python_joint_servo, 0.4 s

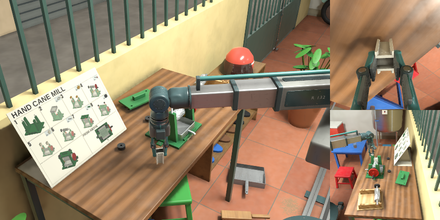R joints -36 88 118 122 0 -87 86, 618 409 71, 0 1 -100, -77 -64 0, 26. Torso joints 637. Camera 77 1194 883, 46 -70 -55, -84 -55 0
arm.servo_j([-0.623, 1.530, 0.118, 0.122, 0.004, -1.525, 1.497])
arm.gripper.move(0.026)
torso.move(0.637)

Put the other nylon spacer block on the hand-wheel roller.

arm.servo_j([-0.612, 1.698, 0.120, 0.124, 0.005, -1.701, 1.430])
arm.gripper.move(0.015)
